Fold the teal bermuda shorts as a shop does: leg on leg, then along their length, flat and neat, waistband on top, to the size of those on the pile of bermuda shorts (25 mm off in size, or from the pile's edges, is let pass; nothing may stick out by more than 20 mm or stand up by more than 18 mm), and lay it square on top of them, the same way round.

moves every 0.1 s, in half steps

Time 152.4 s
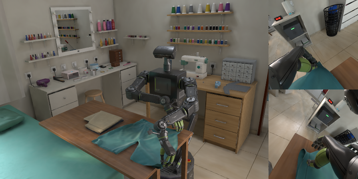C520 R570704593500600500566500425050t515514625i521579626m504580626r487580621l473582609e488652651 L533708499474594478436500577000t514463626i521450625m505448626r487453622l472451610e590650576

R500502502
R500508502
R500514502
R500520502
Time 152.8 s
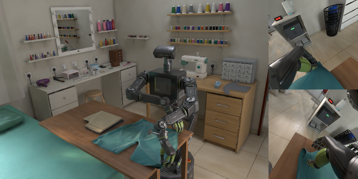C520 R570707593500600500566500425050t515514625i521579626m504580626r487580621l473582609e488653651 L533708499474594478436500577000t515463626i521450625m505448626r487453622l472451610e590650576

R500524502e504522502
R500524502e506528503
R500522502e506532505
R500520502e508532505
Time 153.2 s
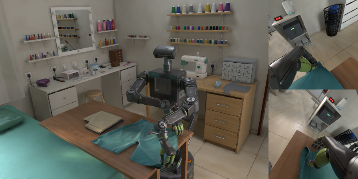C520 R571712593501600500566500425050t515514625i521579626m504580626r487580621l473582609e489658651 L533708499474594478436500577000t514463626i521450625m505448626r487453622l472451610e590650576

R500516502e506522503
R500510502e506514501
R500508502e504508500
Re502504500
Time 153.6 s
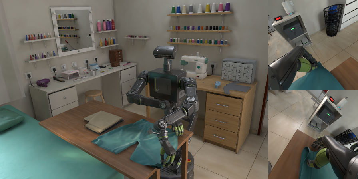C520 R571713593500600500566500425051t514513624i521579626m504580626r487580621l473582609e490661652 L533708500474594478436500577000t515463626i521450625m505448626r487453622l472451610e590650576

Rt501502500
hold
Rt501506500i500495500m500495500r500495500l500495500
hold
Ri500495500m500495500r500495500
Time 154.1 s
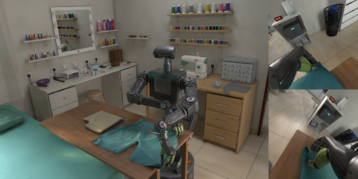C520 R571713593500600501566500425047t515513624i521576626m504576626r487576621l473578609e490661652 L533708500474594478436500577000t515463626i521450626m505448626r487453622l472451610e590651576

Ri500494500m500495500r500495500l500495500
Ri500494500m500495500r500495500l500495500
Ri500494500m500495500r500495500l500495500
Rt500501500i500494500m500494500r500495500l500495500
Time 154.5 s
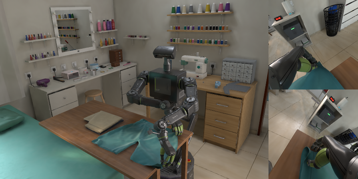C520 R571713593500600501566501425041t515514624i521569626m504570626r487570621l473572609e490661652 L533708500474594478436500577000t515463626i521450626m505448626r487453622l472451610e590651576

Ri500494500m500494500r500495500l500495500
Ri500494500m500494500r500495500l500495500
Ri500494500m500494500r500495500l500495500
Ri500494500m500494500r500495500l500495500
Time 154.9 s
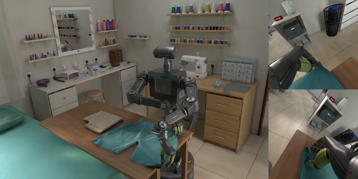C520 R571713593500600501566500425034t514513624i521562626m504563626r487564622l472566609e490661652 L533708499474594478436500577000t515463626i521450626m505448626r487453622l472451610e590651576

Ri500494500m500494500r500495500l500495500
Ri500494500m500494500r500495500l500495500
Ri500493500m500494500r500495500l500495500
Ri500493499m500494499r500495500l500495500
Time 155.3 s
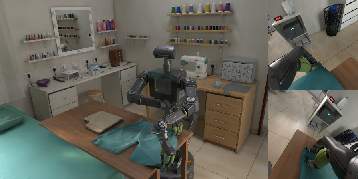C520 R571713593500600501566500425027t514513624i521555626m504556626r487559622l472560609e490661652 L533708500474594478436500577000t515463626i521450626m505448626r487453622l472451610e590650576

Ri500493498m500494499r500495500l500495500
Ri500494498m500494499r500495500l500495500
Rm500495500r500494500l500494500
Rt501512500i500499500m500499500r500493500l500494500
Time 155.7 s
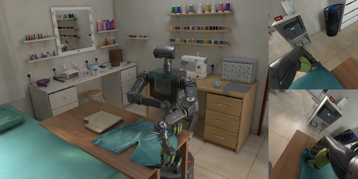C520 R571713593500600501566500425020t514513624i521547624m504549625r487553622l472554609e490661652 L533708500474594478436500577000t515463626i521450626m505448626r487453622l472451610e590650576

Rt502524497i499494498m501497498
Rt503535492i498488495m501494496
Rt503534490i498486493m501492496l501499500
Rt503527491i498487494m500492497
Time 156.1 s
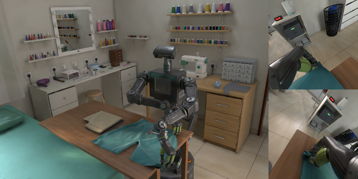C520 R571714593500600500566500425003t515527623i522544624m505547624r487548622l472549609e490661652 L533708500474594478436500577000t515463626i521450626m505448626r487453622l472451610e590650576

Rt503527491
Rt503528491
Rt504529490
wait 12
R498504504 L498494504
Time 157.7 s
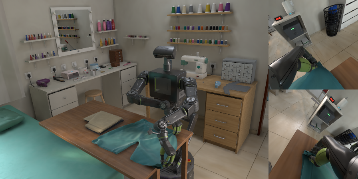C520 R571714593500600500566500425002t514528624i520545624m503546625r487548622l473549609e490661652 L533708500474594478436500577000t515463626i521450626m505448626r487453622l472451610e590650576

R495500506 L495488506500502500500
R491494507 L489480509
R489486509i499486493 L487474513
R489476513 L480466518502502498500
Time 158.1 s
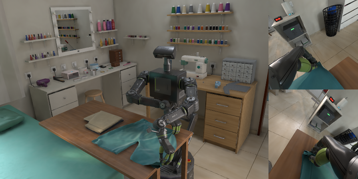C520 R570713594500600500566500425002t514529624i520546624m502546625r487548622l473549609e488660652 L531705501474594479437500577000t515463626i521450626m505448626r487453622l472451610e590649576

R486472515 L478460520502502496500
R484468515 L476458522502502496500
R484466515t503528490 L474458521502502498500e481476504
R482468514 L472456521502502498500e479474506
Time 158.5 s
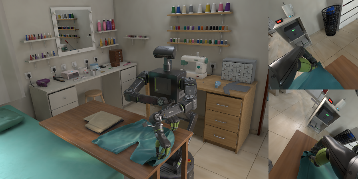C520 R566706596501600500566500425002t515529624i521546624m502546625r487547622l473549609e484657654 L526697504475595481438500578000t515463626i521450626m505448626r487453622l472451610e587645576

R482468516 L472456521502504496500
R482468516500502500500 L474456523
R482468518 L472454523500502500500
R482468518 L472456523498504500500
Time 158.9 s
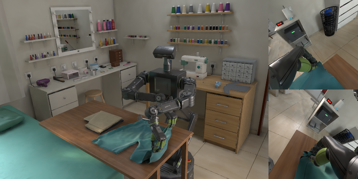C520 R562700599501600500565500424002t515529624i521546624m502547625r487547622l473549609e479653655 L520688509477596482439500580000t515463626i521450626m505448626r487453622l472451610e583640577

R482468518500502500500 L471456525
R482468518 L471456525498504500500
R480468518 L471456525498504500500
R480468518500502500500 L469456525
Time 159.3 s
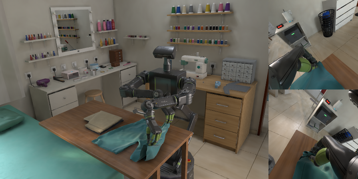C520 R559694602501600500565500424002t515529624i521546624m502547625r487547622l473549609e475650658 L514680513476595482442501581000t514463626i521450626m505448626r487453622l472451610e579636579

R478470520 L467458527498502500500
R478472520 L469462527496504500500
R478472520500502500500 L469462527
R478472520 L469464529498504500500e475480514
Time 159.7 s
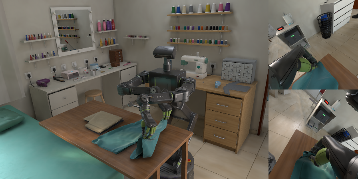C520 R553688606501600500564499423002t515529624i521546624m502547625r487547622l473549609e470646661 L507671518476595480443503582000t514463626i521450626m505448626r487453622l472451610e574633581

R478474522500502502500 L467466529498504502500e473480513
R476474522500502502500 L465464529498504502500e472480517
R476474524500502500500 L465466531498504502500
R474474523500502500500 L463468532498504502500
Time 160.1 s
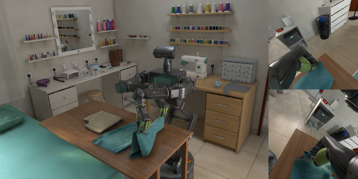C520 R548683610500600500562500422002t514529624i521546624m502547625r487547622l473549609e466643665 L499664524475595480446504584000t514463626i521450626m505448626r487453622l472451610e569628584

R472476523500504500500 L463472532498504502500
R472482523 L463474532498504502500
R472486523502502500500 L463476532498504502500
R474490523 L463480532498504502500
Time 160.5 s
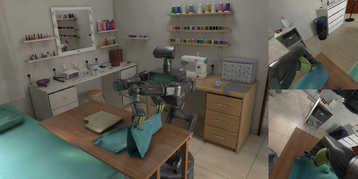C520 R542679614500600500561500421002t514529624i521546624m502547625r487547622l473549609e461641670 L491659530473594479448504586000t514463626i521450626m505448626r487453622l472451610e563626588

R473494525500502500500 L465484533496504502500
R471496525500504500500 L465486533
R471498525 L463488532498502504500
R473498525500502500500 L465490531498502504500
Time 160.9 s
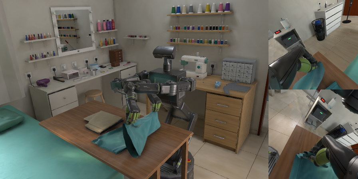C520 R536678619500600500559500419002t514529624i521546624m502547625r487547622l473549609e456641676 L482656536471593478450505587000t514463626i521450626m505448626r487453622l472451610e557625593

R476498524500502500500 L467492529496502504500
R480498520 L473494525
R484498517500502502500 L480496522498502502500
R489498511 L486498515
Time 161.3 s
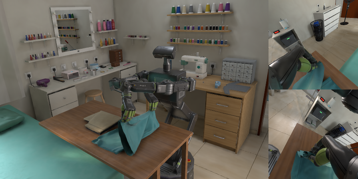C520 R531678624500600500558500419002t514529624i521546624m502547625r487547622l473549609e452642682 L476656542469592476451506587000t514463626i521450626m505448626r487453622l472451610e552625597

R493498505500502500500 L491498509
R498498504 L497498506500500502500
hold
hold
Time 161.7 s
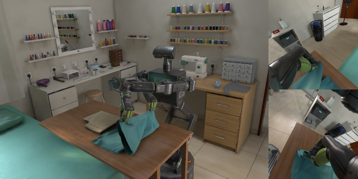C520 R530678624501600500558500418002t514529624i521546624m502547625r487547622l473549609e451642683 L474656543469592476451506587000t514463626i521450626m505448626r487453622l472451610e551626598

hold
hold
hold
R502498500
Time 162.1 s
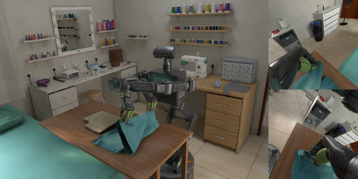C520 R530678624500600500558500418002t514529624i521546624m502547625r487547622l473549609e451642683 L474656543468592476451506587000t514463626i521450626m505448626r487453622l472451610e551626598

L504498500
hold
R504498500
hold
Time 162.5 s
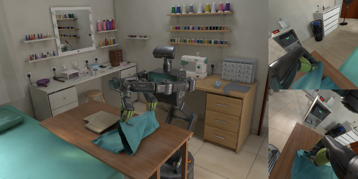C520 R530678624500600500558500418002t514529624i521546624m502547625r487547622l473549609e451642683 L474656543469592476451506587000t514463626i521450626m505448626r487453622l472451610e551626598

hold
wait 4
R504498500 L506496501
R508498497 L512496497 B500498498
R513498493500498500500 L519496492500498500500 B500496496
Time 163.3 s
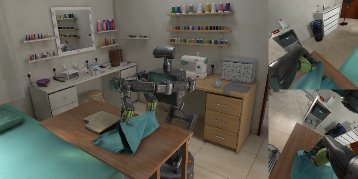C520 R530678624500600500557500418002t514529624i521546624m502547625r487547622l473549609e452642683 L475656542468592476452506587000t514463626i521450626m505448626r487453622l472451610e552626597

R515498491 L523498486e516494485 B500494494
R519498492500498500500 L528498485500496500500 B501493493
R523498488500496500500 L534496481 B501491491
R528498485500496500500 L541496476500496500500 B501490490
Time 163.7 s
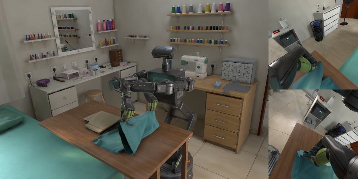C520 R530678624500600500558500418002t514529624i521546624m502547625r487547622l473549609e451642683 L475656542469592476451506587000t514463626i521450626m505448626r487453622l472451610e552625595

R532498481500496500500 L545496472500496500500 B501488488
R536498481500494500500 L549496473498494500500 B501487487
R536498480498494500500 L553498469498494500500 B500486486
R538498478498494500500 L556498467500494500500 B500486485
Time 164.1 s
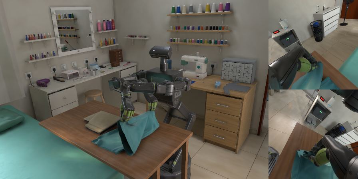C520 R530678624501600500558500418002t514529624i521546624m502547625r487547622l473549609e451642683 L475656542469592475451507587000t514463626i521450626m505448626r487453622l472451610e553625592

R543498476500494500500 L562496466500494500500e545494470 B501485484
R545498474500494500500 L564496464500494500500 B501484484
R543498474500494500500 L562498462500494500500 B501483484
R543496476498494500500 L562498462500492500500 B501483483
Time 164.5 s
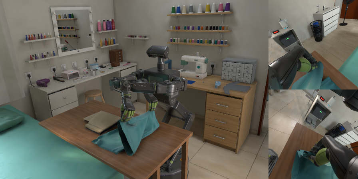C520 R530679624500600501558500418002t514529624i521546624m502547625r487547622l473549609e452641684 L475656542468592476452506587000t514463626i521450626m505448626r487453622l472451610e553625590

R545496476498494500500 L562496464500492500500 B501483483
R543498476500494500500 L562496464500494500500 B501484483
R543498476500494500500 L562496464500494500500 B501484484
R543498476498494500500 L560496466500494500500e544498482 B501485484
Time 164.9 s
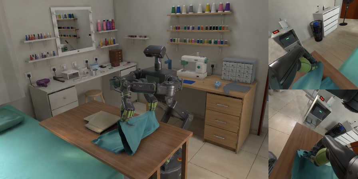C520 R530678624501600500557500418002t514529624i521546624m502547625r487547622l473549609e453640686 L475656542468592476452506587000t514463626i521450626m505448626r487453622l472451610e553626590

R538498478498494500500 L556496467500494500500e542494486 B501485485
R536498480500494500500 L553496469500494500500e540502486 B501486486
R534496483500494500500 L549498473500494498500e535508487 B501487487
R532496483 L545496476e531502489 B501488488
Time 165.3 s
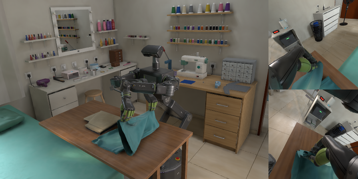C520 R530678624500600500558500418002t514529624i521546624m502547625r487547622l473549609e455640689 L475656542469592476451506587000t514463626i521450626m505448626r487453622l472451610e552626591

R528498485500496500500 L538498478500496500500 B501489489
R523498488500496500500 L534496481 B500491491
R519496490 L528496485498496500500 B500492492
R517498494498498500500 L523496488 B500494494
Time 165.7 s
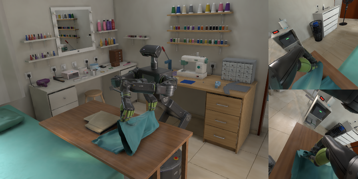C520 R530678624500600501557500418002t514529624i521546624m502547625r487547622l473549609e456640691 L474656543469592476452506587000t514463626i521450626m505448626r487453622l472451610e552626592

R512498497 L517498492500498500500 B501496496
R506498499 L508498497 B500497497
hold
L502496504
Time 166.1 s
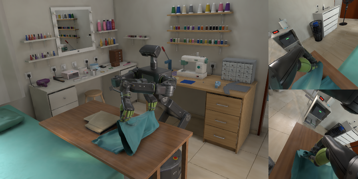C520 R530678624501600500557500418002t514529624i521546624m502547625r487547622l473549609e456640692 L474656543469592476452506587000t514463626i521450626m505448626r487453622l472451610e551627592

hold
R502498502
L500496502
hold
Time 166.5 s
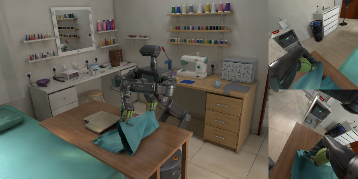C520 R530678624501600500557500418002t514529624i521546624m502547625r487547622l473549609e456640692 L474656543469592476452506587000t514463626i521450626m505448626r487453622l472451610e552627592

hold
hold
hold
hold
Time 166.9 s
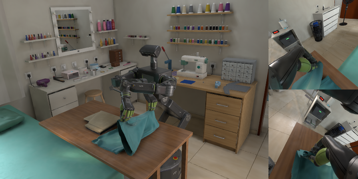C520 R530678624501600500557500418002t514529624i521546624m502547625r487547622l473549609e456640692 L474656543469592476452506587000t514463626i521450626m505448626r487453622l472451610e552627592

hold
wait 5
R498498504 L497498506
R495498508498500500500e493486505 L491498511498500500500
R491498511e489482509 L482498518
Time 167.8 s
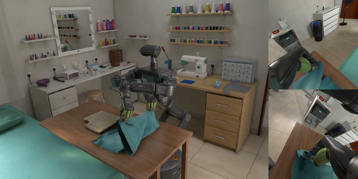C520 R529679624501600500557499418002t514529624i521546624m502547625r487547622l473549609e455639692 L473656543469592476452507587000t514463626i521450626m505448626r487453622l472451610e551627593

R486498515496500498500e482486514 L476498524496498500500
R482500518496500498500e478488520 L467500529496498500500
R480502520494500497500e474490523 L460500534494498499500
R478504520494500495500e473488525 L458502536494498499500
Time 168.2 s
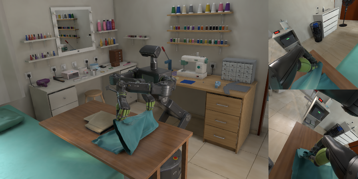C520 R526679627502600497557496418002t514529624i521546624m502547625r487547622l473549609e450636696 L467657549470591473451509587000t514463626i521450626m505448626r487453622l472451610e544627595

R478502520494498495500e473492525 L456502536494498501500
R478508522494498497500 L458512538494498499500
R478506522494500497500 L458504538494498499500
R478510522494500495500 L458510536494496499500
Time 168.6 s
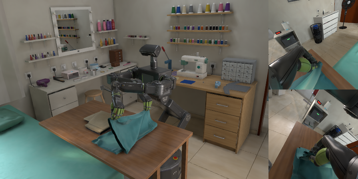C520 R521681631505600492557491419002t514529624i521546624m502547625r487547622l473549609e444636702 L457658556470590468450513585000t514463626i521450626m505448626r487453622l472451610e535627598

R478510522494500495500 L458512536494496499500
R478512520494500495500 L458518536494498499500
R478514520494500497500 L460522536492498499500
R480518520492500497500 L460528536492498499500
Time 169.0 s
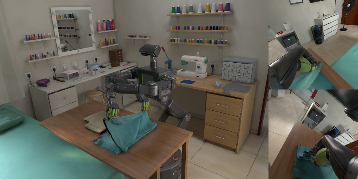C520 R516684635509599488557485419002t514530624i521546624m502547625r487547622l473549609e439640709 L448663563471589463448517584000t514463626i521450626m505448626r487453622l472451610e525629603

R480520520492500495500 L460530534494496499500
R480522520494500495500 L461534532494496499500
R480522520494500495500 L463536532492498499500
R482522518494500497500 L467536531494498501500
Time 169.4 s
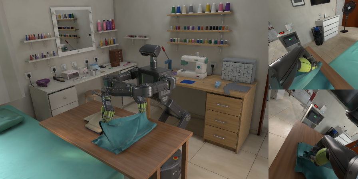C520 R511689638512598483556479420002t514530624i521546624m502547625r487547622l473549609e435646716 L439670569473587459446522581000t514463626i521450626m505448626r487453622l472451610e516634610

R482522518496500498500 L467536529496498502500
R484522517496500498500 L469538527
R486522515496500498500 L471542527
R487522513 L474542523498500502500
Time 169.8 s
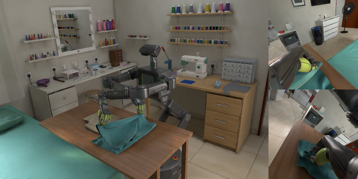C520 R508694641514597480556476421002t514530624i521546624m502547625r487547622l473549609e432651722 L432679575472586457445523581000t514463626i521450626m505448626r487453622l472451610e509640617

R487522513498500498500 L476540522
R491518511 L480536518
R493516507498500500500 L486530515
R495510506 L491518509
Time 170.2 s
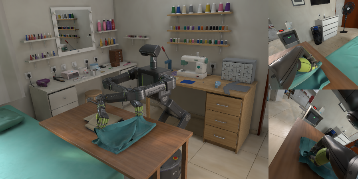C520 R505698643515597479556474421002t514530624i521546624m502547626r487547622l473549609e431654725 L427687578472585456445523580000t514463626i521450626m505448626r487453622l472451610e504645624

R498506504 L497512506
L500504504
hold
hold
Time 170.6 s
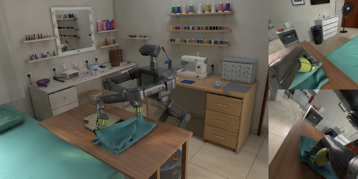C520 R505699643515597479556474421002t514530624i521546624m502547626r487547622l473549609e431654726 L427689579472585456445523580000t514463626i521450626m505448626r487453622l472451610e503646626

hold
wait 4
R504496500 L504492498
R506492499 L508486497e507488491
R511488495 L515476493502500500500e510482481
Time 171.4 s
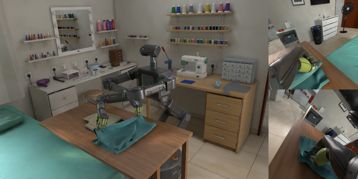C520 R505698643515597479556474421002t514530624i521546624m502547626r487547622l473549609e431654726 L427688578472585456445523580000t514463626i521450626m505448626r487453622l472451610e503645625

R515484491 L519468490e517478476
R520478486500502500500 L521458486504502500500
R522476484 L526452482
R524474484 L530448479504502500500
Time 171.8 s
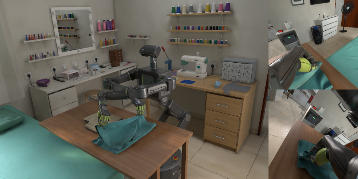C520 R509694640515597479555474421002t514530624i521546624m502547626r487547622l473549609e432653721 L432679575471586458446521581000t514463626i521450626m505448626r487453622l472451610e508639618

R524474484 L532448477504502500500
R526474484498502500500 L534450477504502500500
R526474484 L536452478504502498500
R524474484 L537452476
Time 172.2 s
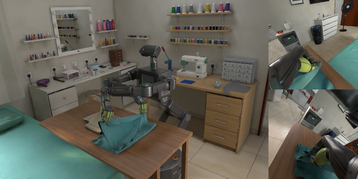C520 R514689636515597478554474420002t514530624i521546624m502547626r487547622l473549609e435651715 L440669569471588462447519583000t514463626i521450626m505448626r487453622l472451610e516634610

R524474482500502500500 L537454474504500498500
R524474484 L537454474
R524474484500502500500 L539454472504500500500e534474477
R524476484 L539454472504502500500e536472478
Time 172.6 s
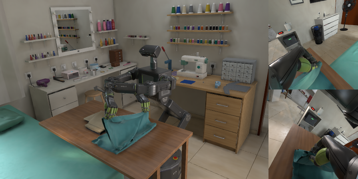C520 R519684632514597479553474419002t514530624i521546624m502547626r487547622l473549609e439648709 L448660563472589464447517583000t514463626i521450626m505448626r487453622l472451610e524629605

R525474486 L541456470504502498500t502479492i499510496
R523476486498502500500 L541460470t502480494
R524476484 L543462470504500498500
R524480484500502500500 L543464470504500500500
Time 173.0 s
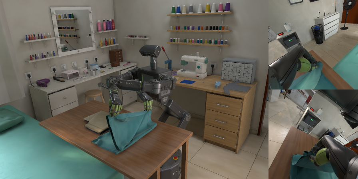C520 R524679628514597478553474419002t514530624i521546624m502547626r487547622l473549609e443645704 L457652556472590467448514584000t514463626i521450625m505448626r487453622l472451610e532624600

R523482486e519472476 L543470468504500500500t502480493
R525486486500502500500e518460480 L543478468
R524488484 L543482470504500498500e535490487
R524488484500502500500 L543486470504502498500
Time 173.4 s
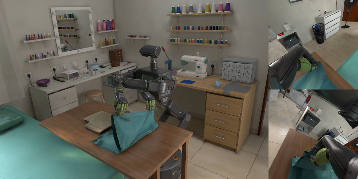C520 R530677624514597479552474418002t514530624i521546624m502547626r487547622l473549609e447638699 L466648549473591470449512585000t514464626i521450625m505448626r487453622l472451610e540623597

R524488484498504500500 L543486468504502500500t502478492
R524494484 L545492468506500501500t502480494
R524492484 L546490466506500501500
R524492484500502500500 L546490466
